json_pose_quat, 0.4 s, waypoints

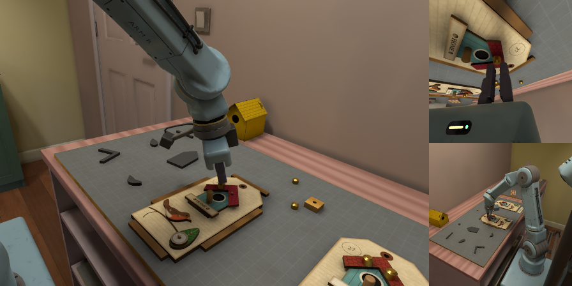R 478 -144 61, 19 -16 -97, 64 77 0, 9. Base. Camera 132 -457 332, 65 64 -40, 72 -69 7
{"arm": {"position": [0.478, -0.144, 0.061], "rotation": [0.119, 0.335, 0.934, -0.043], "gripper": 0.009}, "base": [0.000, 0.000, 0.000]}

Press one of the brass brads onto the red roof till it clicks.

{"arm": {"position": [0.476, -0.148, 0.056], "rotation": [0.002, 0.338, 0.941, -0.001], "gripper": 0.000}}
